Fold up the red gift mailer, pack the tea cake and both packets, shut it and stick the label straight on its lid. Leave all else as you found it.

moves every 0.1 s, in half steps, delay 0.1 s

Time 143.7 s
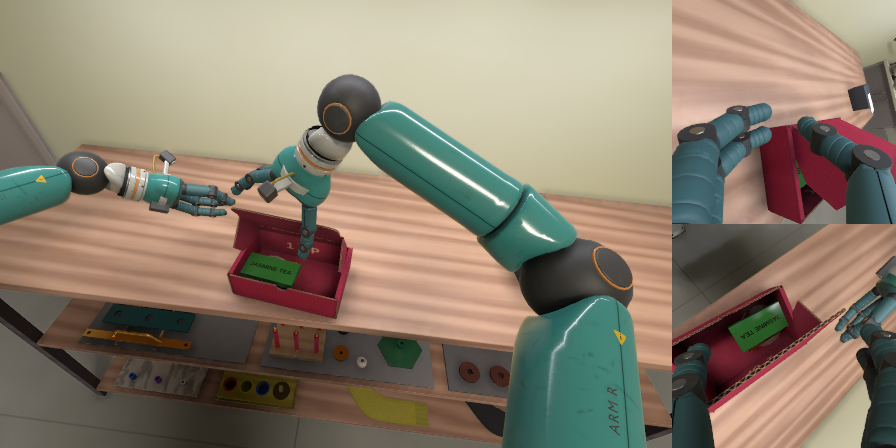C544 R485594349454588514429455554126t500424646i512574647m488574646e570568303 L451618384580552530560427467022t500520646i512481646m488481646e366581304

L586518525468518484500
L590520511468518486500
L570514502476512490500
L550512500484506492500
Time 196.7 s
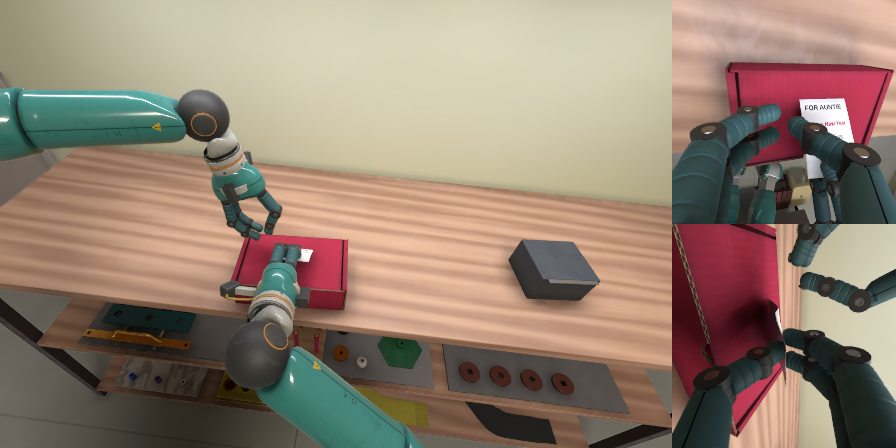C544 R491617347504540591501408540000t500493644i512506646m488505646e545630260 L474616365526597499596474496006t500512645i512489646m488489647e391556335

R502516506498500510500t500516492i500485492m500486493 L528506500502498514500
R502520506496500510500t500524485i500478487m500479488 L536506498500500518500
R500518504494498510500t500525485i500477487 L536506498500500518500
R498512504486498506500t500519489i500481490m500483491 L534510498502500518500
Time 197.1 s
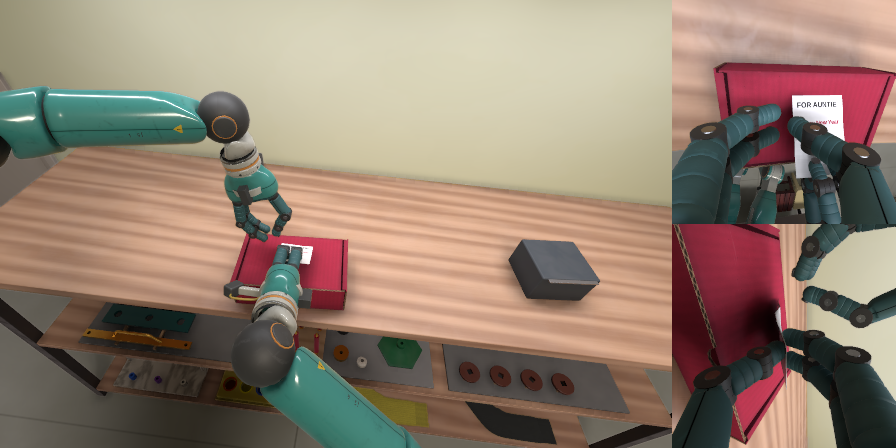C544 R491620347502542591506409542000t500494644i512506646m488505646e544632259 L479617365518598499598482497006t500512645i512489646m488489647e400556337

R500508504478500504500t500516492i500484492m500485493 L532512498502500518500
R500504506474500502500 L528516498502500516500
R502504506474500502500 L520522500502500514500
R500502504478500502500 L512528500500500510500
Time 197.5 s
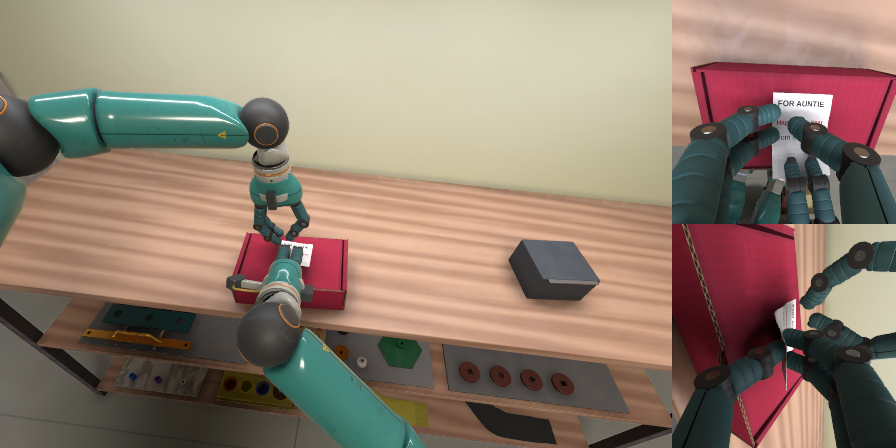C544 R491622348500554584509416554000t500494644i512506646m488505646e542629262 L485620364505600500600495497006t500512645i512489646m488489647e413556339

R500502500484500500500 L506530500
R500502500492500500500 L502528500
L500524500
L500516500
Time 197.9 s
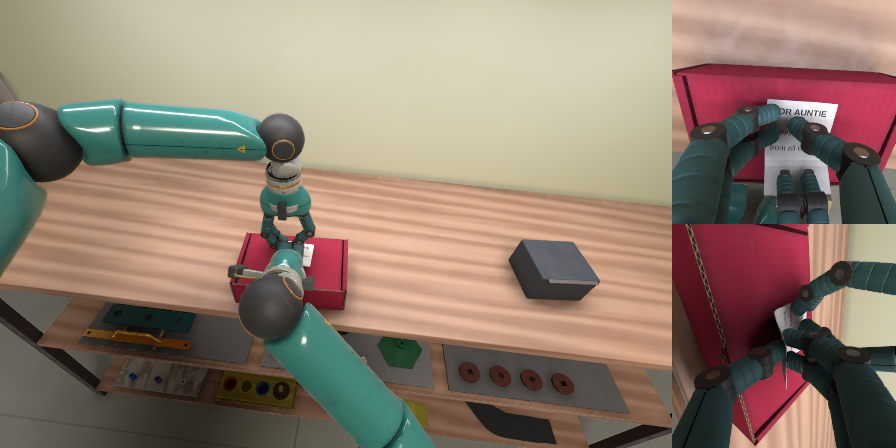C544 R491623348499564577509424564000t500494644i512506646m488505646e541626265 L487626365500600500600500497006t500512645i512489646m488489647e417558340

Rt500519489i500482490m500483490 L500518500
Rt500522487i500480489m500480489 L500520500t500501501
Rt500518490i500484491m500484492 Li500499501
Rt500506497i500494497m500494497
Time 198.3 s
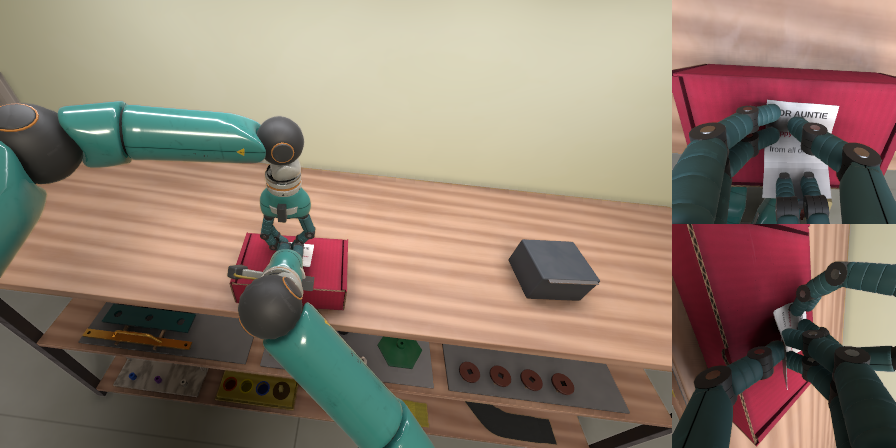C544 R491623348499564577509424564000t500494644i512505646m488505646e540626265 L487626365501600500600499497006t500512645i512489646m488489646e417559340

Rt500499500i500501500m500501500 L500520500500500502500
Rt500498500i500502500m500502500
Rt500497500i500503500m500503500 Lt500502501m500500501
Rt500496500i500505500m500504500
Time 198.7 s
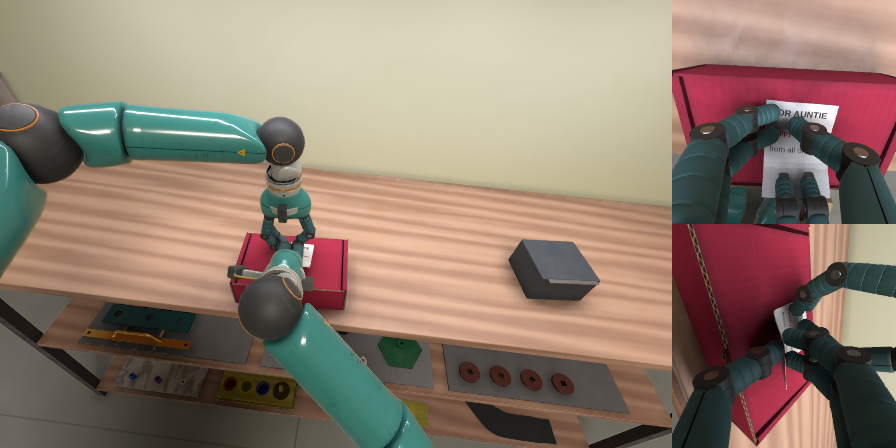C544 R491623348499564577509424564000t500492644i512507646m488507646e540626265 L487626364500600501600500497006t500512645i512489646m488488646e417559340

Rt500493500i500507500m500507500 Lm500500502
Rt500492501i500506501 Li500499501
Rt500493501 Lt500503502
Rt500495501m500503501
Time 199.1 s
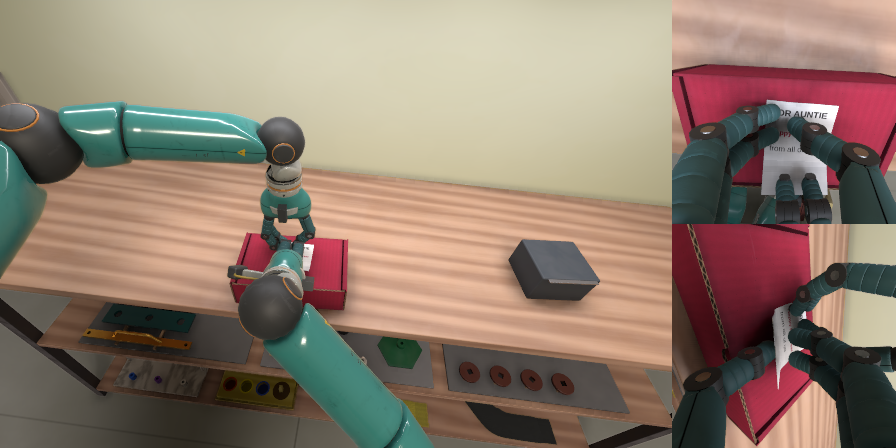C544 R491623348499564577509424564011t500484645i512513646m488512646e540626265 L487626365500600501600500497006t500512645i512489646m488489646e417559340

Rt500497500i500501500 Lm500499501
Rm500501500
Rt500500499 Lt500504501
Rt500501500 L498520500
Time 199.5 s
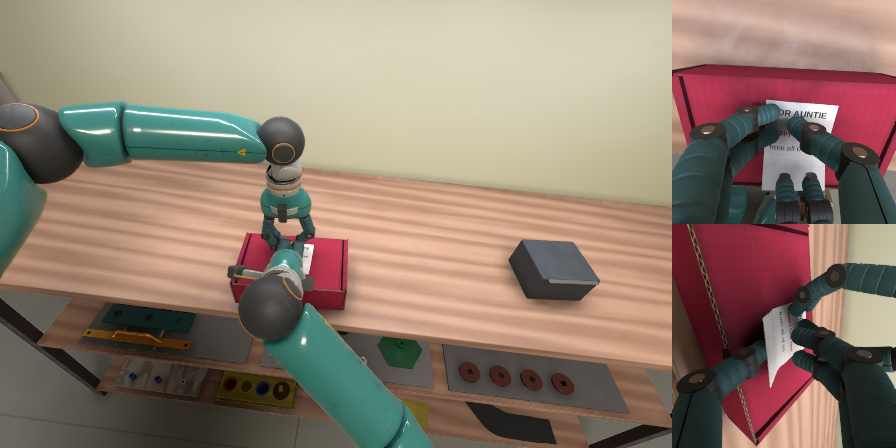C544 R491623348499564577509424564018t500479646i512514646m488515647e540626265 L487626364500600501600500496006t500511645i512489647m488489647e417559340

Rt500502500
Rt500503500 Lt500504502
Lt500504502
Rt500503499 Li500498501
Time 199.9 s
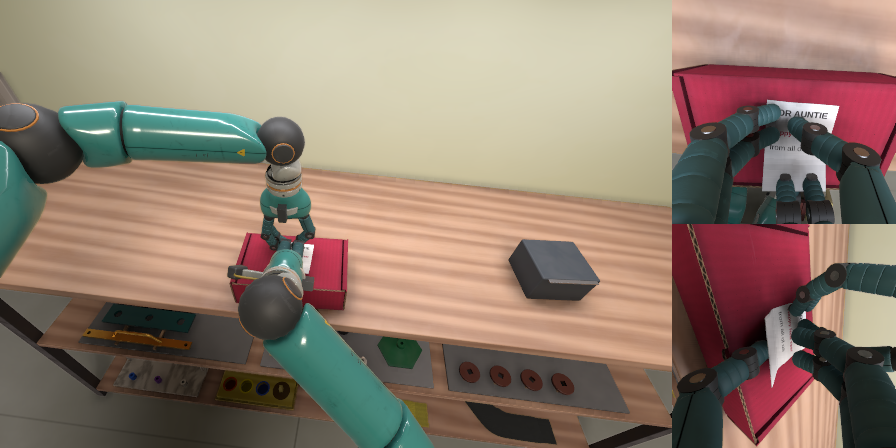C544 R491623348499564577509424564017t500481646i512515646m488515646e540626265 L487626364500600501600500496006t500512645i512489646m488489647e417559340

L500518494
R500500500 L498516490t500505502
R500500494 L498514486m500498501
R500500490498500500500 L498514484
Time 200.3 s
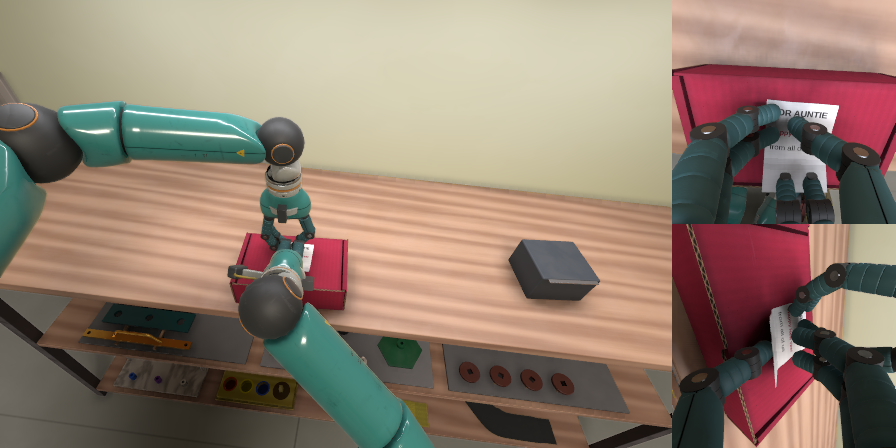C544 R491623348499564577509424564015t500483645i512515646m488515646e540626265 L487626364501600501600499497006t500512645i512489647m488489647e417558340

R500498486 L498512490t500503501i500498501
R500496482496500500500 L498512496
R500494476492500500500t500502500
R500492474490500500500 Lm500496501
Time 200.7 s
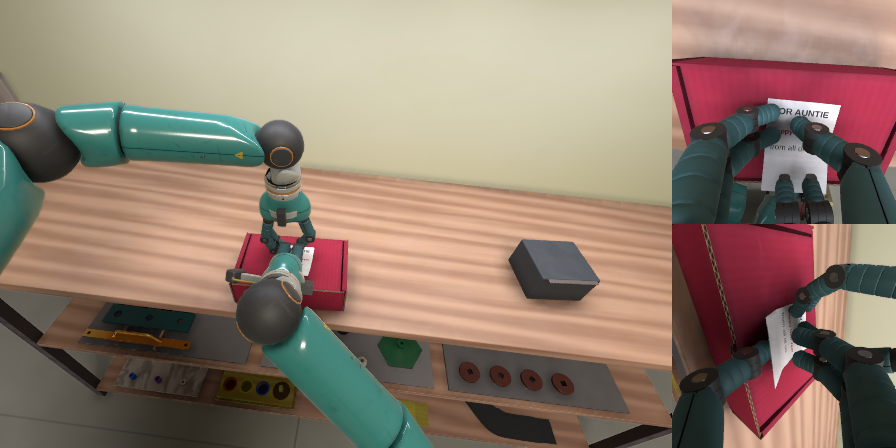C544 R491623345499565576509425565015t500483645i512515646m488515646e541627264 L487626362501600500600499496008t500514646i512489647m488490646e417558340

R498492480492500500500 Lt500501501m500499500
R498494488
R500498494498500500500 Li500498501
hold
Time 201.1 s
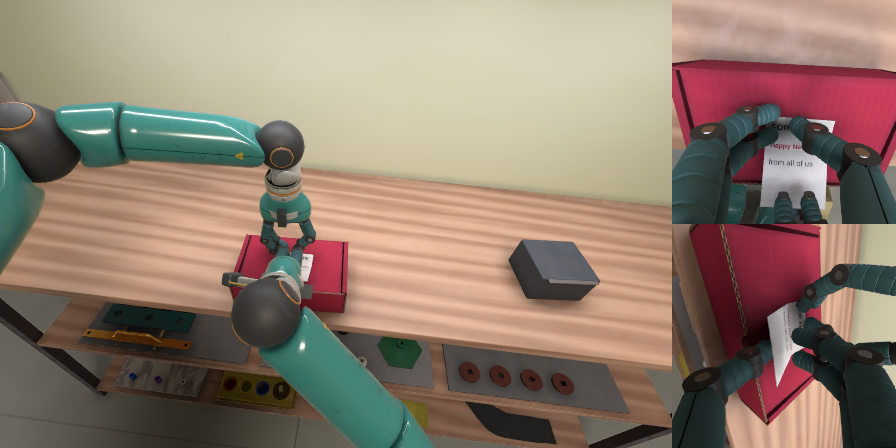C544 R491622341499569572509428569014t500484646i512515646m488515646e540626265 L487626362501600500600499496008t500513646i512489647m488488647e417558340

Lt500502501
R500500502t500500499
Re504494502
Rt500499500
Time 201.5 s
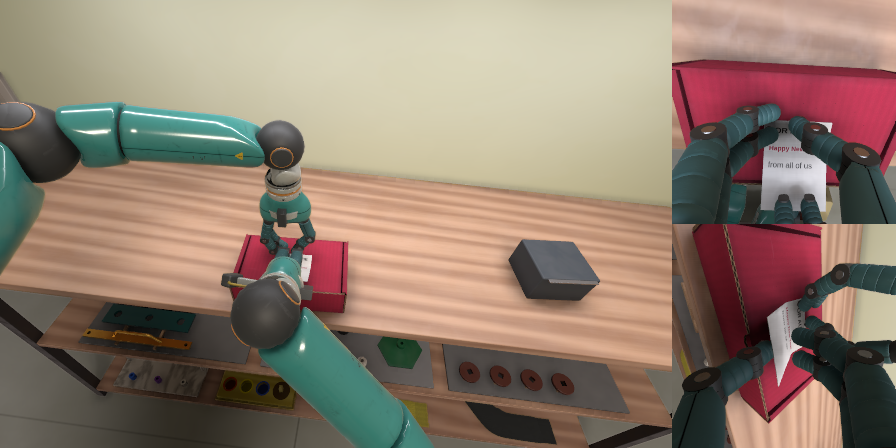C544 R491621341499569572509428569013t500484645i512515646m488515646e540626265 L487626362501600500600499496007t500513646i512489647m488488647e417558340

hold
hold
Lm500501500
L498504502t500501501
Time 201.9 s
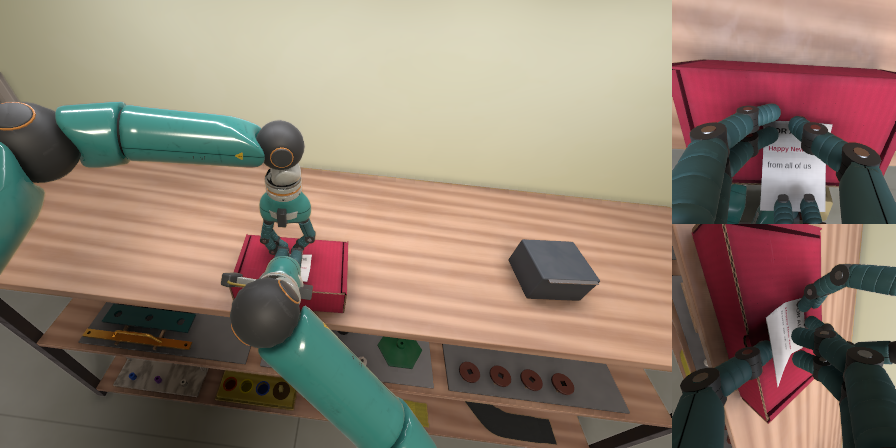C544 R491621341499569572509428569014t500483645i512515646m488515646e541625265 L487626362501600500600499496007t500513646i512489647m488488647e417558340

L500490502
R500502504t500499500 L504480502t500501500
R502502508502498500500 L510476502t500500499i500500499
R502502514504498500500 L510482502t500499499i500501499
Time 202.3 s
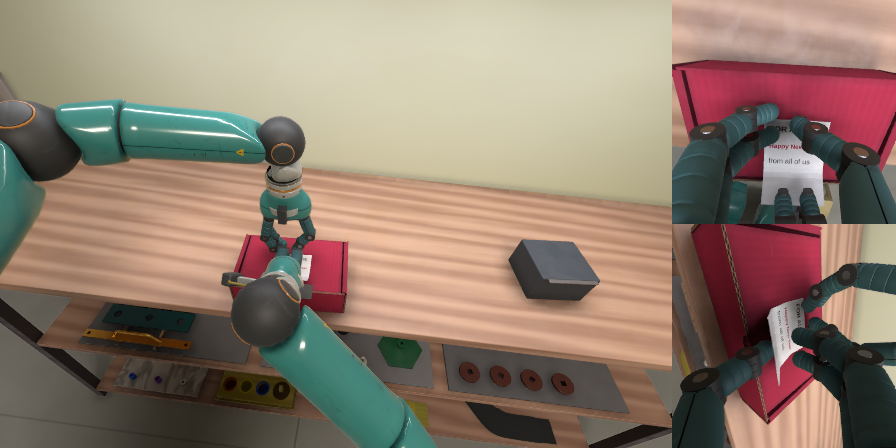C544 R491622341499569572509428569014t500483645i512515646m488515646e541625265 L487624362500600500600500497009t500514646i512487648m488489647e417557339

R502504518506498500500
R504504520506498500500 L502498502i500501500
R504504522508496500500
R504504518
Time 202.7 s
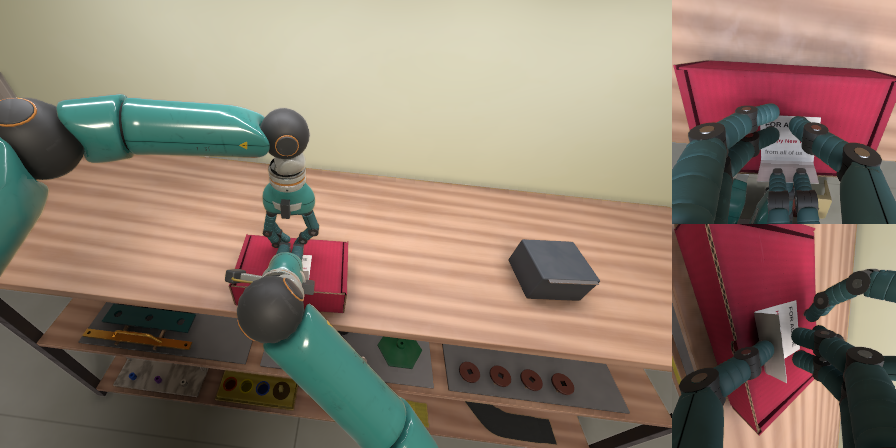C544 R491622345498567574508426567015t500482645i512515646m488515646e541626265 L489622363500600500600500497008t500513646i512488647m488489647e418557339

R502502508504498500500t500502500
hold
hold
hold
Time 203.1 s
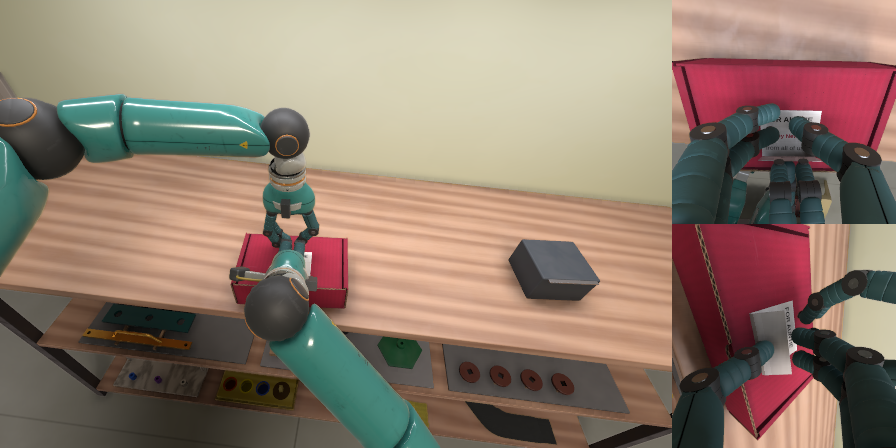C544 R491622347497564577507424564015t500483645i512515646m488515646e542626264 L489622363500600500600500497007t500513646i512488647m488489647e418557339

R500502500498500500500 L496500500500500498500
R500500498492500498500 L478500494500498486500
R500498494484500496500 L460498488498498474500
R498498492482498494500 L448498486498498466500e386500487
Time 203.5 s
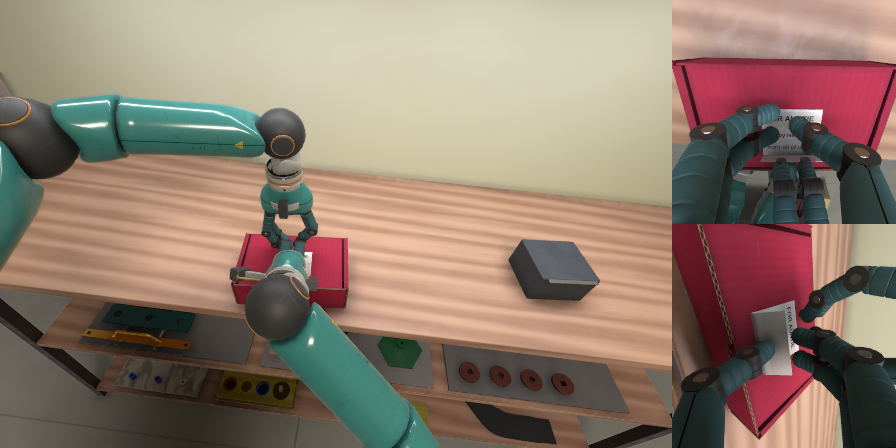C544 R492623347497566575507425566015t500483646i512515646m488515646e542625265 L487622362504600500600496497007t500513646i512489647m488489647e414557339

R498498492482498494500 L448498486498498466500
R500498492480498496500 L452504486498498470500
R500498494480498496500 L458512486498498476500
R500500496484498496500 L468520488498498484500
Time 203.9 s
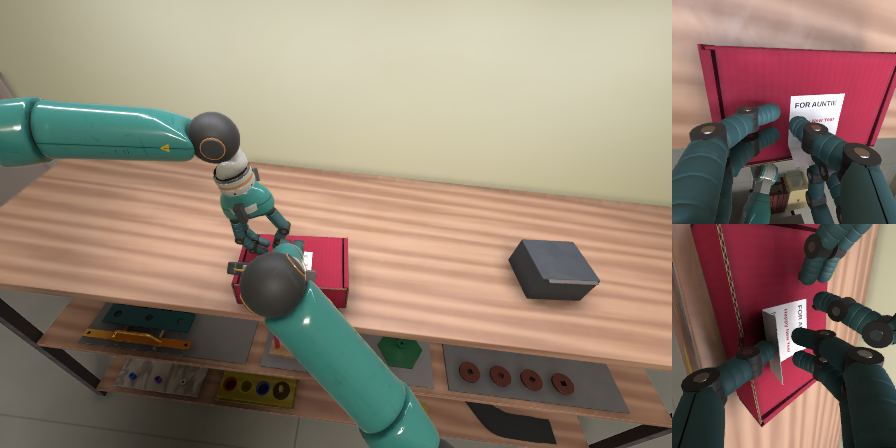C544 R491622345499576565503435576014t500483646i512515646m488515646e540621269 L477621359528596500596472499007t500513646i512489647m488489647e391558335

R502500496490500496500 L480524492
R502500498494500498500 L492524496
L498518498
R500500500500500500500 L500512500
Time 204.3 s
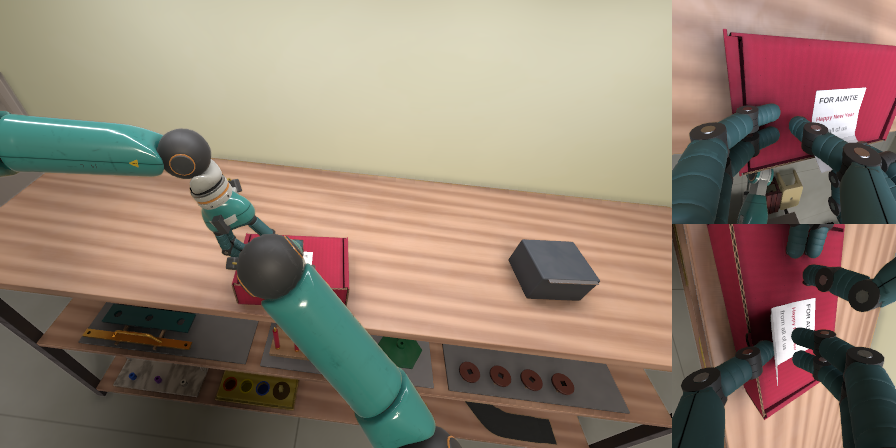C544 R491622344501581559501441581014t500483646i512515646m488515646e538618271 L472626357534594500594466500007t500513646i512489646m488489647e383560333

Li500498501m500499500
R500502500 Lm500498501
Li500496502m500497501
hold
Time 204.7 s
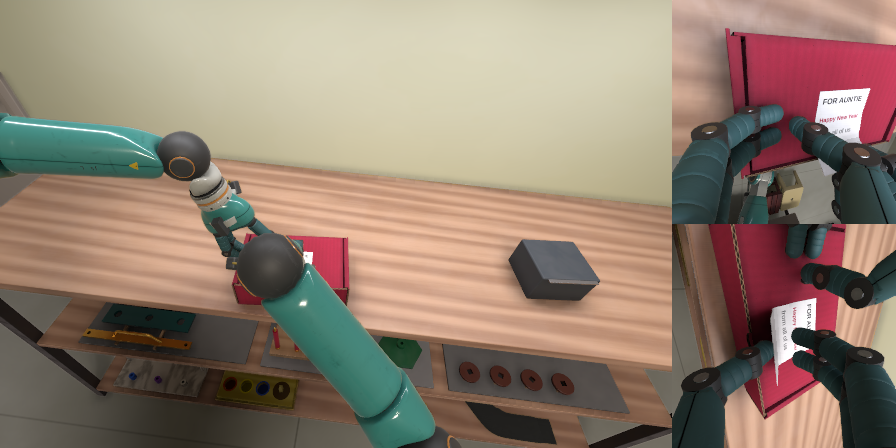C544 R491622344501581559501441581014t500483646i512515646m488515646e538618271 L472626357534594500594466500005t500513645i512491645m488491646e383560333

Li500495502m500496501
Ri500495500m500496500 Li500494503m500496502
Lm500496502
Rm500495500 Li500494503m500496502
Ri500495500m500495500 Li500494503m500496502
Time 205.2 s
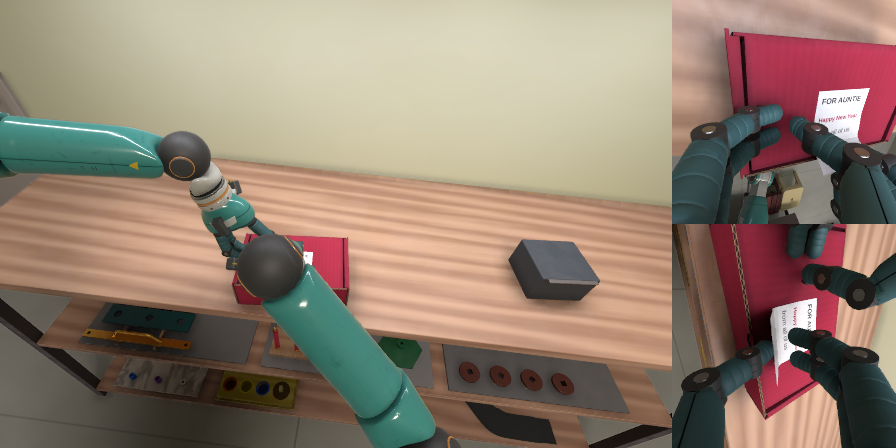C544 R491622344501581559501441581011t500483646i512511647m488512646e538618271 L472626357535594500594465500006t500513645i512490646m488490646e383560333

Ri500495500m500495500 Li500493503m500495502
Ri500495500m500495500
Rt500501500i500499500m500499500 Li500493503
Rt500505499i500498499m500498499 Li500492503
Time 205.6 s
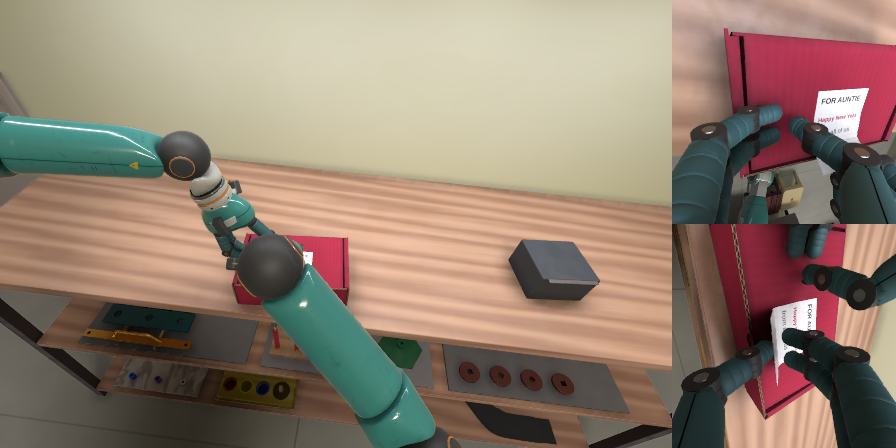C544 R491622344501581559501441581006t500483646i512506647m488506647e538618271 L472626357535594501594465500006t500513645i512490646m488489646e383560333

Rt500509496i500496497m500496497 Lm500495502
Rt500512495i500493496m500493496
Ri500494497m500494497 Li500492503m500495502
Rt500508497i500494498m500494498
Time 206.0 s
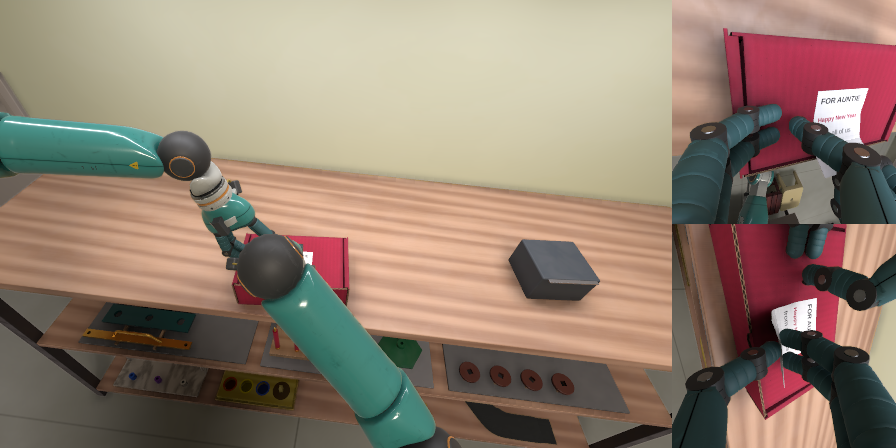C544 R491622344501581559501441581000t500490643i512504645m488504645e538618271 L472626357535594501594465500006t500513645i512490646m488489646e383560333

R500502502 Li500491504
Ri500493497 Lm500494502
R500502500t500508497m500493497
Li500491504
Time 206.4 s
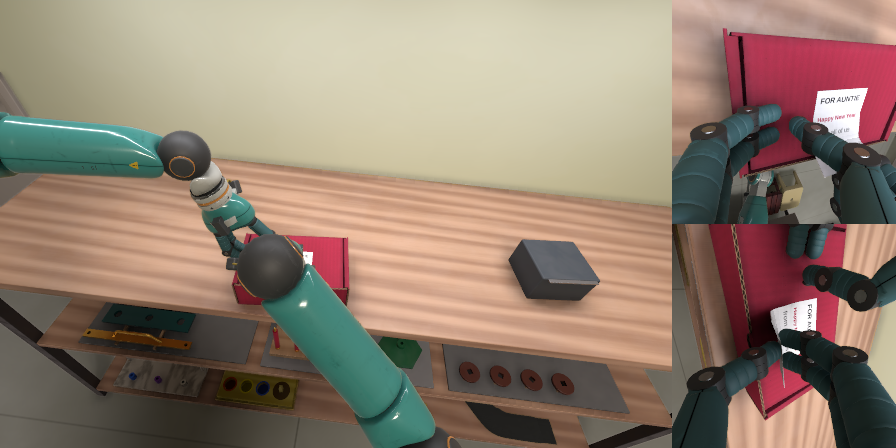C544 R491622344501581559501441581000t500490643i512503645m488504645e538618271 L472626357535594501594465499007t500513645i512489646m488489647e383560333

Lm500495502
Ri500493497 Li500491503
R500500504 Li500490503
R500496506498500500500t500508496
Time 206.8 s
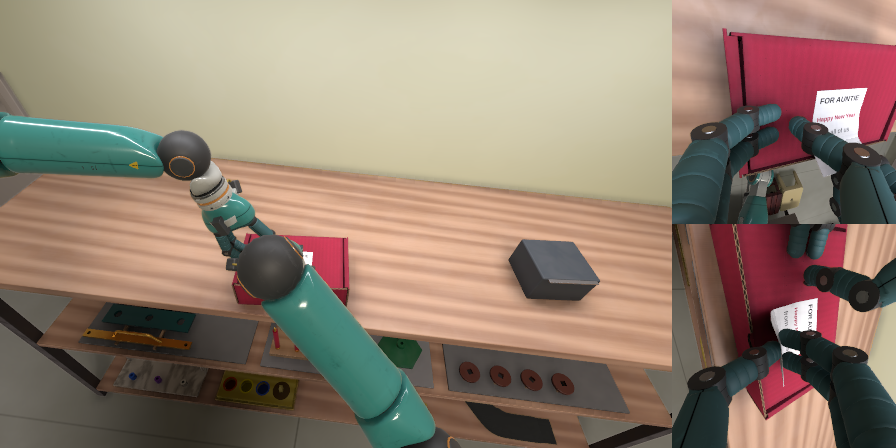C544 R491622344501581559501441581000t500490644i512503645m488503645e538618271 L472626357535594501594465499007t500513645i512489647m488488647e383560333

R500490508496500500500
R500486512494500500500
R500486516492500500500
R500486518492500500500
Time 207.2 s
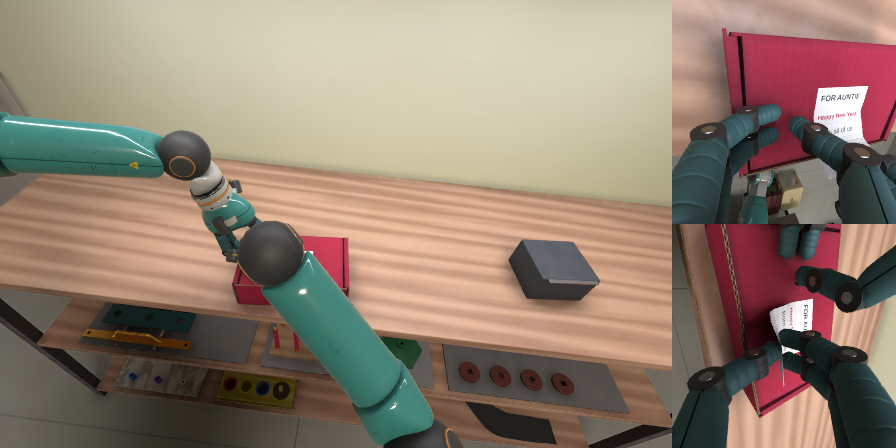C544 R491620346501583556501444583000t500490644i512503645m488503645e537615272 L472626357535594501594465499007t500513645i512489646m488488647e383560333

R500488518492500500500 Lm500496502
R500490514492500500500
R500488510494500500500 Li500490504
R500488504496500500500
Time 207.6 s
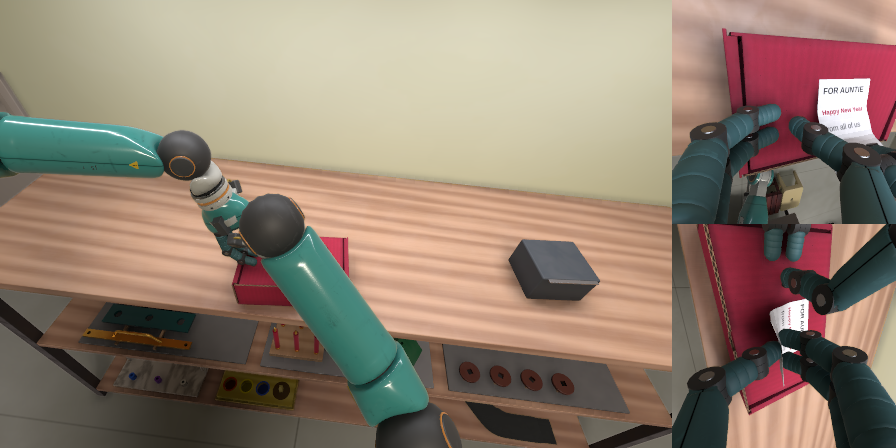C544 R491618349501586551501449586000t500490644i512503645m488503645e534610276 L472626357535594501594465499007t500513645i512489646m488488647e383560333

R500490500
R502492500 Li500489503
R502494500
hold
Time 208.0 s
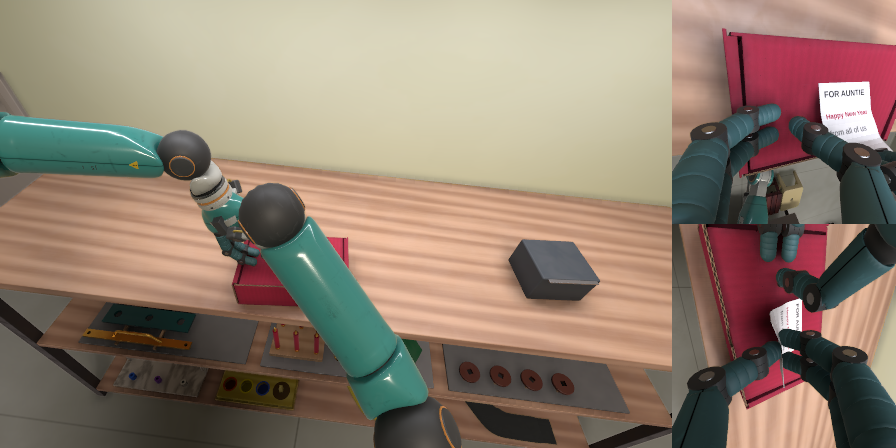C544 R491615349501587550501450587000t500490644i512503645m488503645e534608277 L472626357535594501594465499007t500513645i512489647m488488647e383560333

hold
Lm500497501
hold
hold
hold
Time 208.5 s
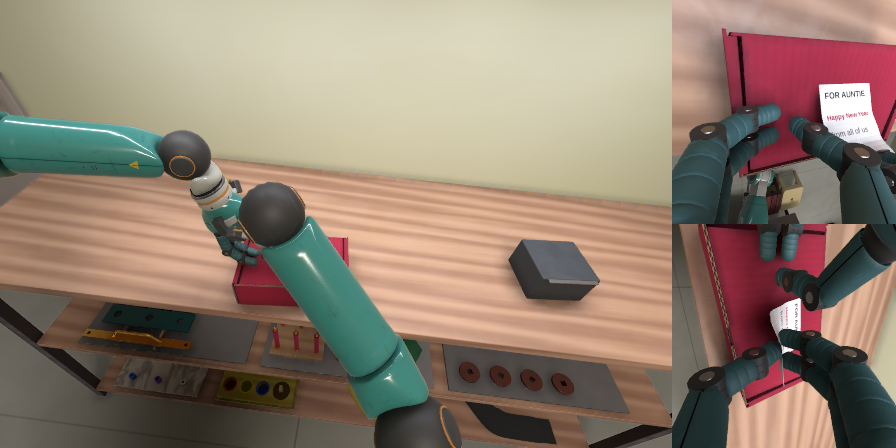C544 R491615349501587550501450587000t500490644i512503645m488503645e534608277 L473626357535594500594465499007t500513645i512489646m488488647e383560333

R500502502
hold
Li500489504
hold
